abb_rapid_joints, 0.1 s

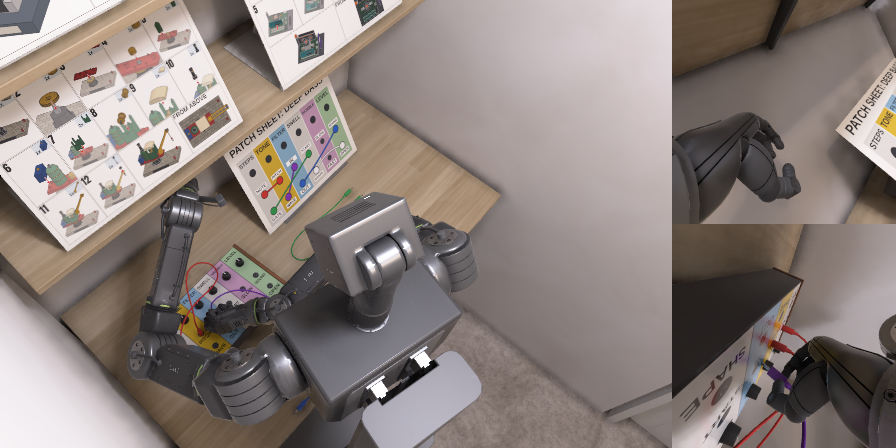R joints 50 7 -113 90 -45 -40 30, 395 187 894, 88 32 -36, -33 94 3, 1, tips 19 29 90, 16 46 91, 6 38 53, -9 36 46, -18 36 42. L joints 41 26 -40 101 19 -53 39, 641 71 1107, 44 -29 -85, -85 16 -50, 12, tips 14 -22 90, 14 -57 91, 5 -36 62, -9 -34 55, -18 -32 50. Torso joints 841. Base. Camera -154 258 2187, 39 -32 -86, -56 -83 6
T_ROB_R: MoveAbsJ [50.4,7.0,-113.3,89.9,-45.1,-39.8,30.5], vmax, fine, tool0;
T_ROB_R: g_MoveTo 0.5;
T_ROB_R: Set_thumb [19.0,29.1,89.5];
T_ROB_R: Set_index [15.6,46.4,91.2];
T_ROB_R: Set_middle [5.7,38.0,52.9];
T_ROB_R: Set_ring [-8.8,36.1,46.4];
T_ROB_R: Set_little [-18.3,35.5,42.0];
T_ROB_L: MoveAbsJ [41.4,25.8,-39.7,100.8,19.1,-52.7,39.0], vmax, fine, tool0;
T_ROB_L: g_MoveTo 12.1;
T_ROB_L: Set_thumb [13.9,-22.0,90.1];
T_ROB_L: Set_index [14.4,-57.0,91.2];
T_ROB_L: Set_middle [5.1,-36.3,61.9];
T_ROB_L: Set_ring [-8.6,-33.9,55.4];
T_ROB_L: Set_little [-17.9,-32.2,49.7];
Set_torso [841.3];
Set_base [0.0,0.0,0.0];

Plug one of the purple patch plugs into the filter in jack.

T_ROB_R: MoveAbsJ [50.0,6.7,-113.2,88.9,-45.7,-39.4,31.0], vmax, fine, tool0;
T_ROB_R: g_MoveTo 0.2;
T_ROB_R: Set_thumb [18.4,39.0,85.0];
T_ROB_R: Set_index [18.1,37.4,85.7];
T_ROB_R: Set_middle [5.7,38.0,51.9];
T_ROB_R: Set_ring [-8.6,36.0,46.8];
T_ROB_R: Set_little [-18.7,35.5,41.9];
T_ROB_L: Set_thumb [14.5,-22.0,90.5];
T_ROB_L: Set_index [14.4,-56.9,91.1];
T_ROB_L: Set_middle [4.8,-36.1,61.5];
T_ROB_L: Set_ring [-8.6,-34.0,55.5];
T_ROB_L: Set_little [-17.6,-32.3,49.2];
Set_base [0.0,-0.1,0.0];
